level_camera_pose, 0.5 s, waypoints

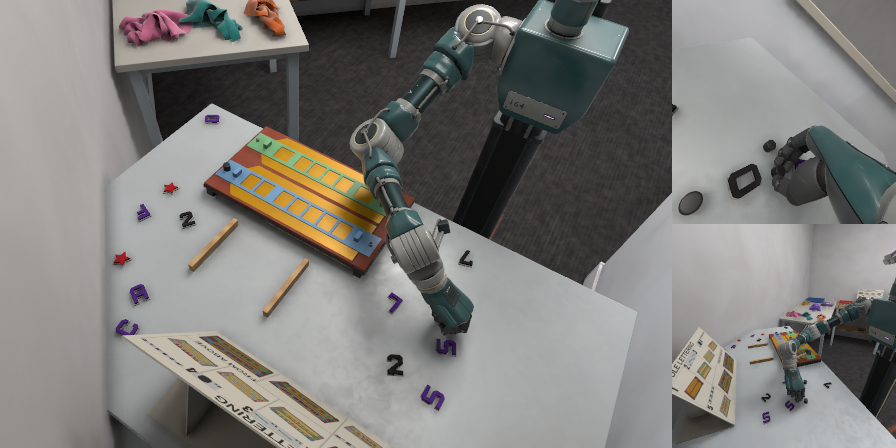R 283 904 445, -1 100 0, 85 0 -53, 10, tips 15 34 124, 24 60 125, 7 59 125, -10 41 57, -22 40 52. Base. Camera 886, 5 79 61, 100 -6 0
R571726361499600500585500447010t500500500i500500500m500500500r500500500l500500500 B500500500

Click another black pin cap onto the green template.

R568713364500600500585500447000t500510497i499494498m499495498r500501499l500501499
